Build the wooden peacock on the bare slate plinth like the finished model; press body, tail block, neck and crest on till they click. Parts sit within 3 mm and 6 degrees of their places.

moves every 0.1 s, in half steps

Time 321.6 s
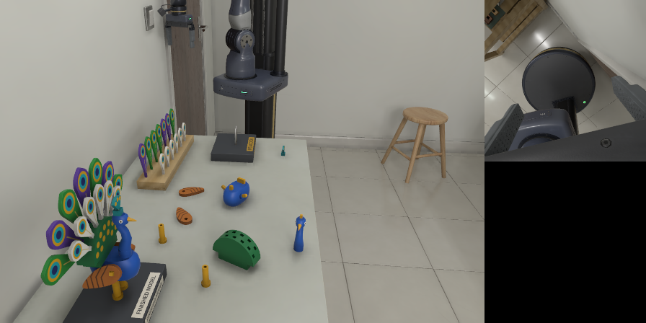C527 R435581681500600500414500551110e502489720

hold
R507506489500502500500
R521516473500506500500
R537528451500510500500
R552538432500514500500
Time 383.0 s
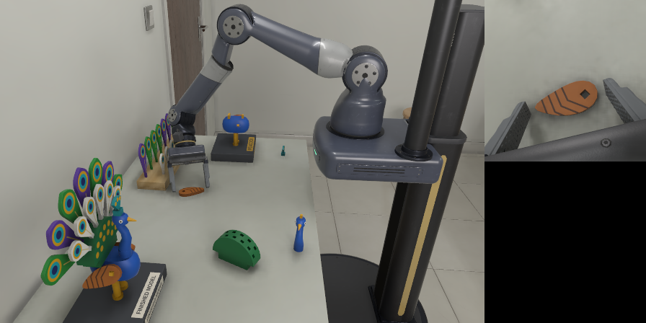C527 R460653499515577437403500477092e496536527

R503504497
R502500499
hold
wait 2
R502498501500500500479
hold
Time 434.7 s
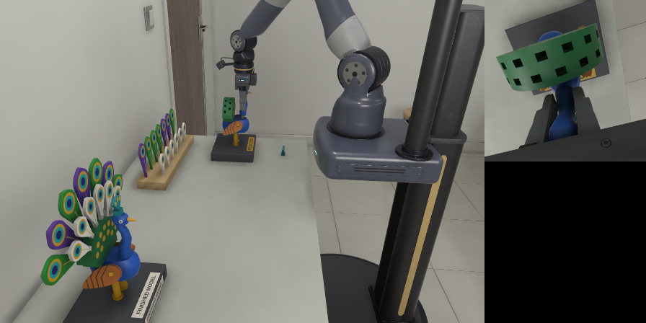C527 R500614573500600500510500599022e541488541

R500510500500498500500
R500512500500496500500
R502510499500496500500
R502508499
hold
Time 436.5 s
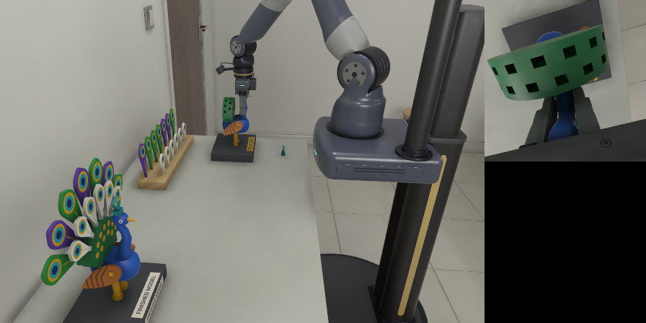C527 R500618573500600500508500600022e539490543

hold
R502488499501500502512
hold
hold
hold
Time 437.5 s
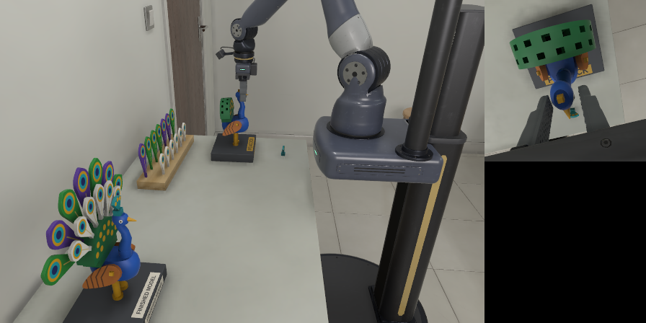C527 R500603573499600500508500600034e546484538

R502420499
R512444498
R529480500
R550522499
R567556501
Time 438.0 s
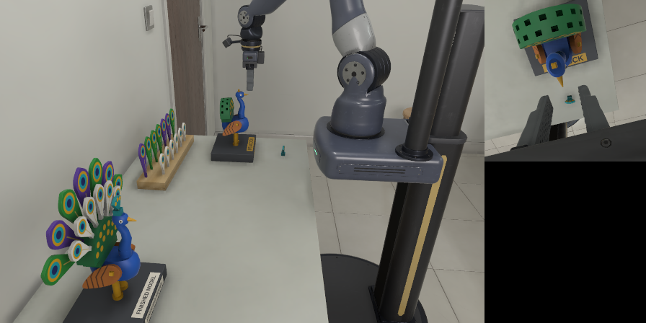C527 R508597573499600500508500600034e554479533

R571570499
R560564498500504500500
R548552498498514499500
R537542497496528499500
R530538497496544499500
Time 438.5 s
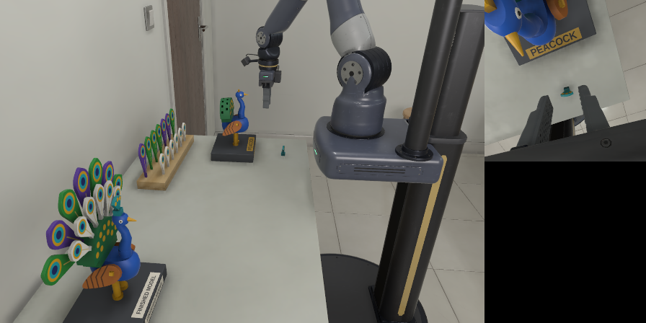C527 R522612573499600498523502597034e553482540

R530538497494556500500
R530538497492560500500
R529536498491562499500
R526534496493562498500
R524534497493562496500
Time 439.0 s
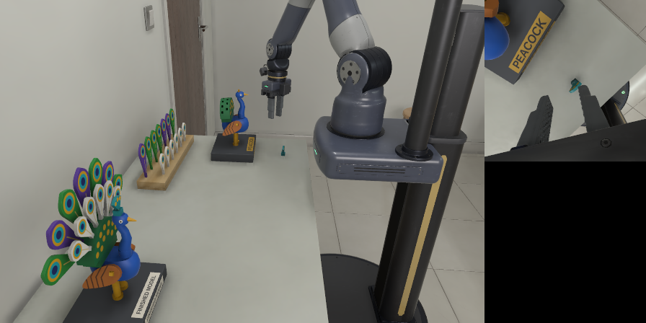C527 R529622572498600492572507569034e552486548

R524534497491562497500
R522532497491560497500
R524534495492560494500
R522536496491562492500
R522538496489562493500
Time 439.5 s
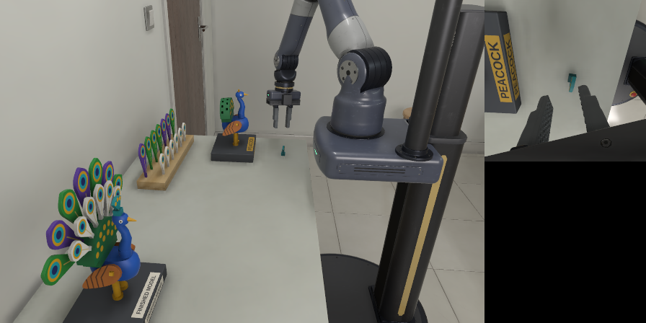C527 R535632572496599485598506517034e551492558

R522542496491560492500
R522544496491554492500
R515542493491546492500
R509530495494532495500
R503514495499514498500
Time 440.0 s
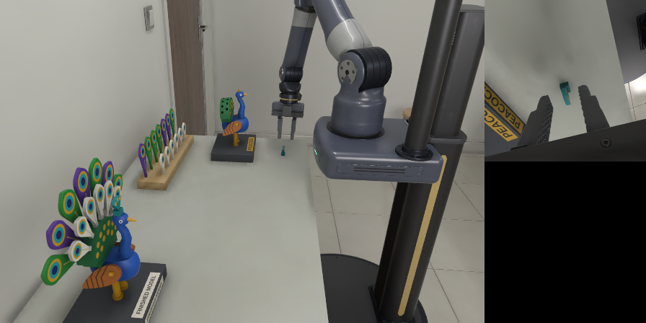C527 R539642570495598480597500476034e550501568

R501502498
hold
hold
R494514487498498501496
R489532476
R489542478499500498500
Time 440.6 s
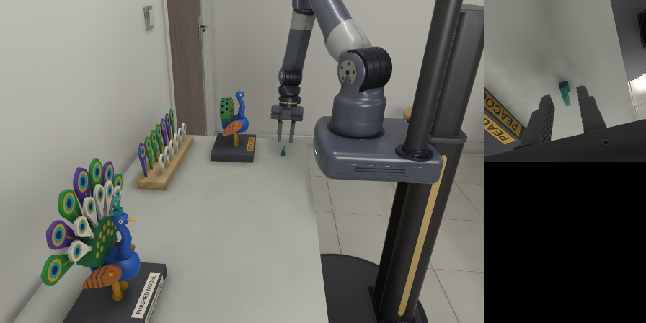C527 R538645568495598479597500477030e547504570

R495544485
R497540490
R498530494
R499516496
hold
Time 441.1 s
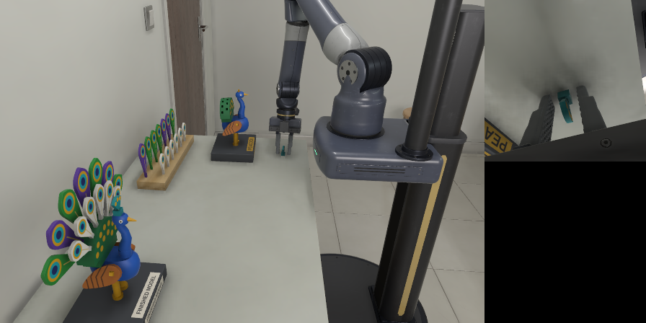C527 R537655565496598479597499476030e542513574

hold
R502500499500500500470
hold
hold
R500498500
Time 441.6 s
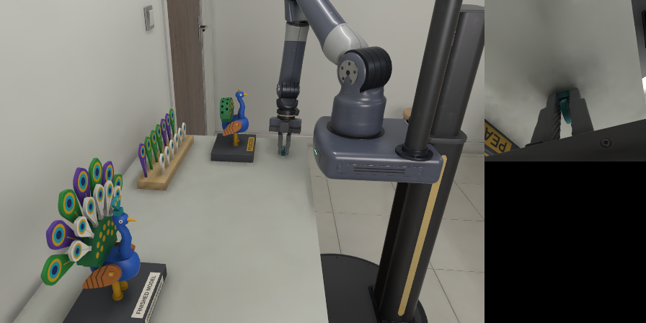C527 R537655565496598479597499476013e542513574

hold
hold
R500496500
R499474502
R496448507501498502500
R487422525500496500500
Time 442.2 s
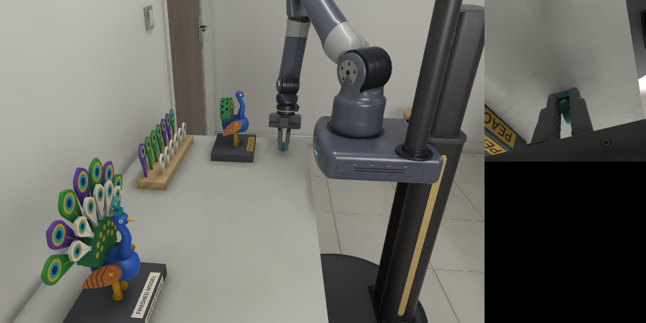C527 R536649566495598480597500477013e544507571

R475404543500496500500
R461394551500494500500
R452390550500492500500
R444392542500492500500
R437390532500492500500
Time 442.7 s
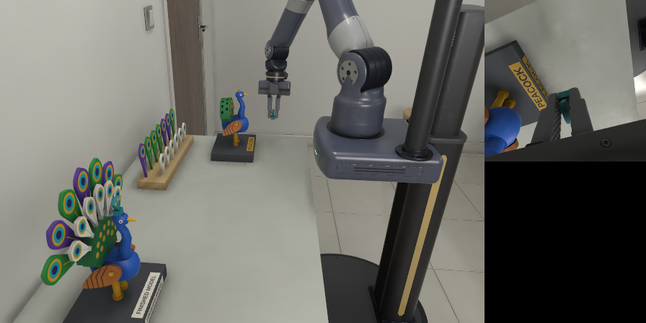C527 R525621578496598480598500483013e551490555

R431394519500492500500
R425396506498492501500
R422406490498494501500
R420418478500494500500
R435452472
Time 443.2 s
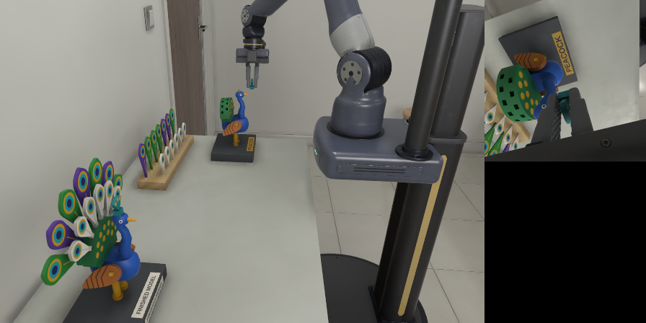C527 R506595579498598480599500489013e551483542

R457484475
R481500487499498502500
R494500495
hold
hold
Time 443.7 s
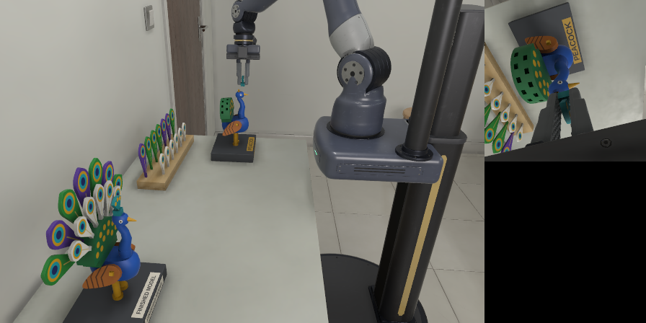C527 R500593575498598479600500491013e549483541

R495502497498500494500
R488504493499500490500
R485504492498498488500
R488502493499498490500
R493502496498500494500
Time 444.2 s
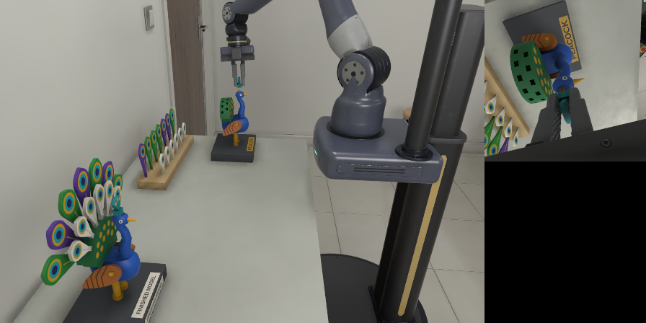C527 R497593574506597478599492491013e545486542

R494502495499500496500
R497504497
R500506500
R502506501
R502508499
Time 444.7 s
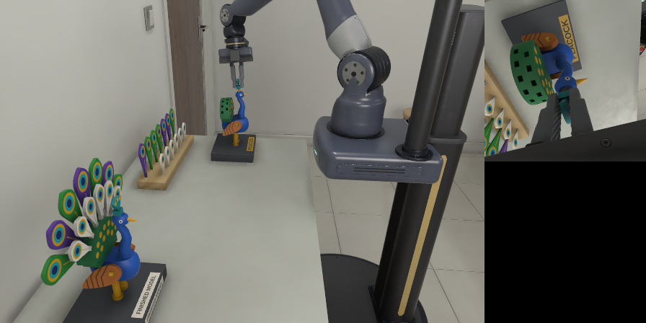C527 R496595574507597478599490492013e543487542

R502508499
R502508499
R502506499
hold
R502500499
hold
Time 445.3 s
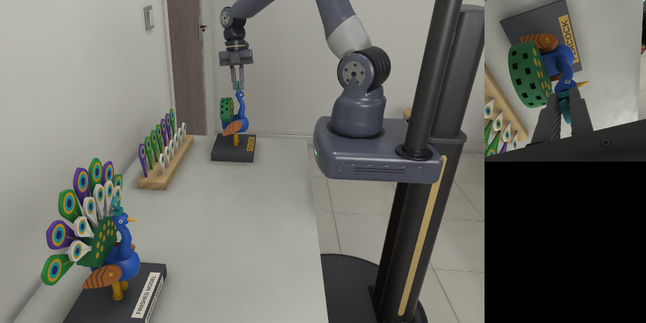C527 R496597574508597478599490492013e543488543

hold
hold
R504500499501500502500
R508500498501500504500
R510500497500500506500
R511500497500500508500
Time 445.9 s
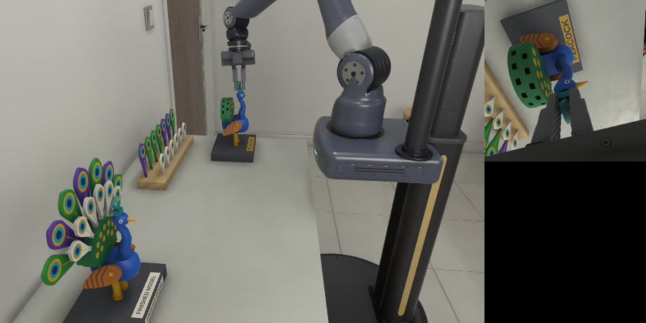C527 R498597573504597478599494491013e544487543

R512502498502500508500
R512500498502500508500
R508500500500500506500
R506500498
R504502499501500502500
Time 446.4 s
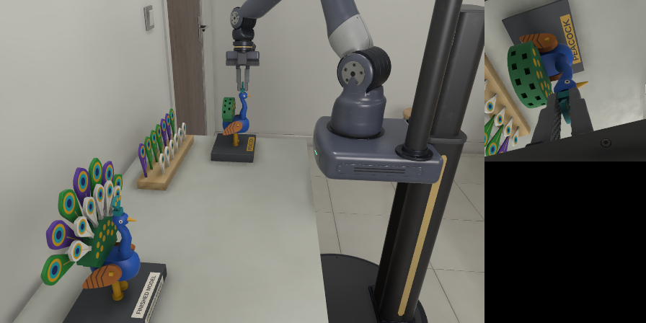C527 R500597573499598479600499492013e547485542

R502504499
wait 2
R500508500
R500512500
R500518500
R500524500
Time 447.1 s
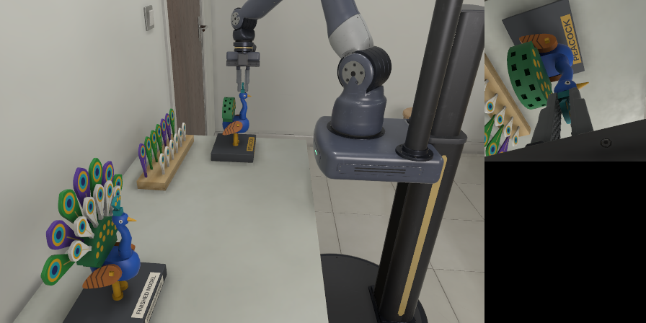C527 R500598573498598479600500491013e547485542

R502524499
hold
R502514499
R502508499
R502502499
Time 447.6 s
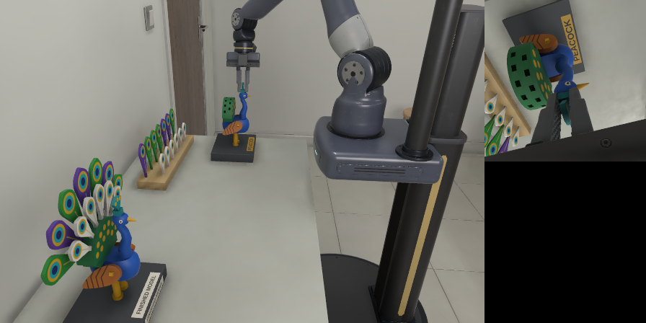C527 R500598573498598479600500491013e547485542

R502498499
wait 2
R500494500
R500492500
hold
R502492499
hold
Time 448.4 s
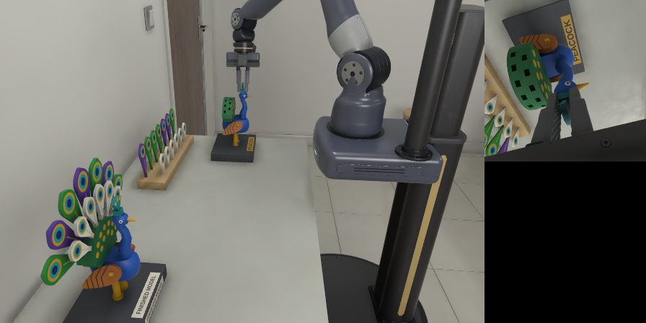C527 R500598573498598479600500491013e547485542

hold
R502496499500498500511
R502498499
R502500499
R502498499
R501476504
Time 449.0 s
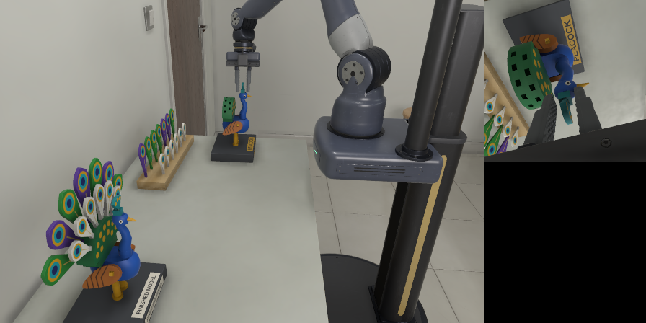C527 R500598573499598479600500492024e547485542

R501452510
R498440513
R492446515502502499500
R467472514508502498500
R441502514512502498500
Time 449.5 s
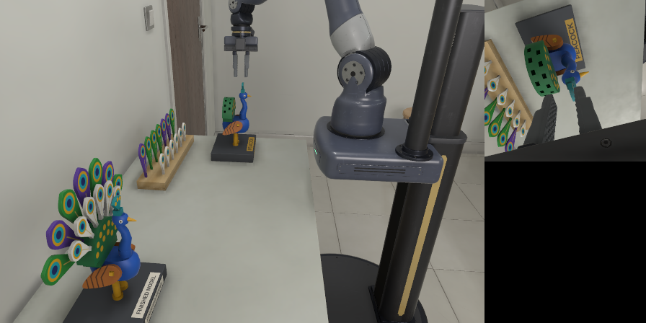C527 R496586577499598482600500491024e550483539

R418532512516502497500
R402550513522502497500
R397560512527502498500
R400564514529502498500
R400570514529502498500
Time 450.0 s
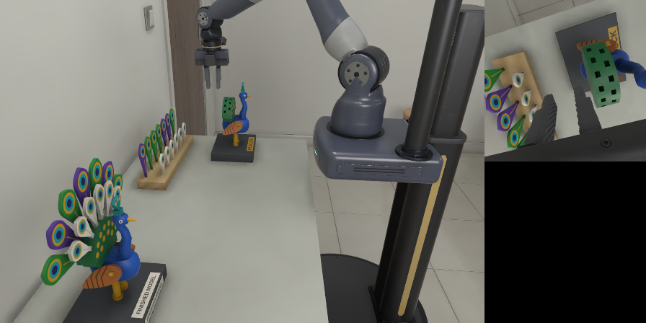C527 R471599580502600502599498489024e531494541

R404572515529504500500
R408576515527504500500
R415578515525502499500
R436572515518500499500
R460560514513500500500
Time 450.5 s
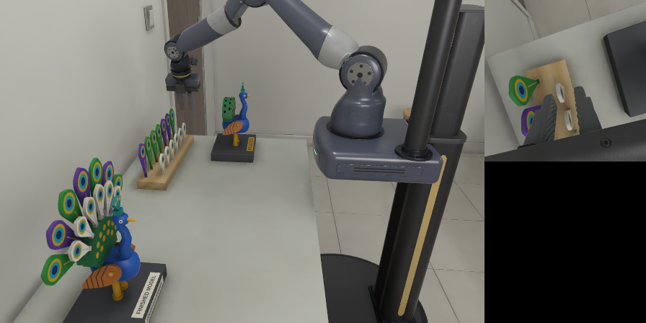C527 R448619584504597524599499487024e510516541

R486534508507502502500
R497510503
hold
R502498499
hold
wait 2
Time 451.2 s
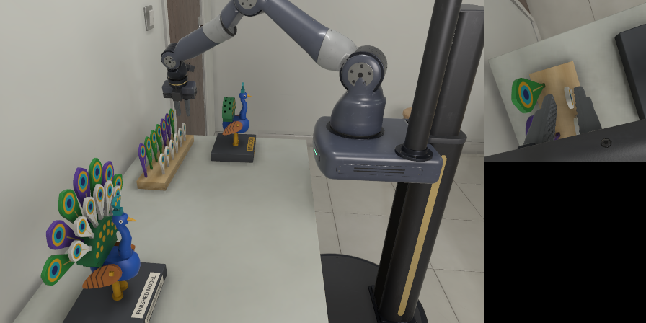C527 R446624585504596527599500486024e508519541

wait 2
R500514487500498500496
R499530477
R499542484
R501544498
R502538506
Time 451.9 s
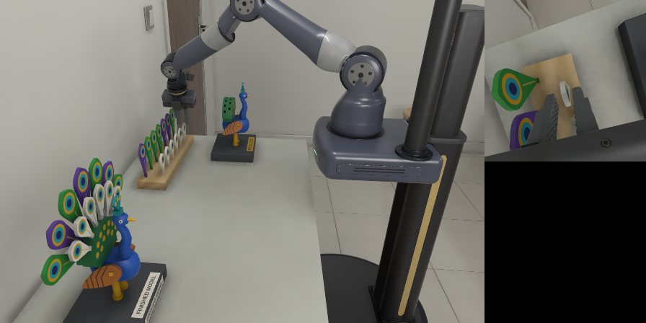C527 R445632582504596527599500487020e506524541

R502528508
hold
R502504501
hold
hold
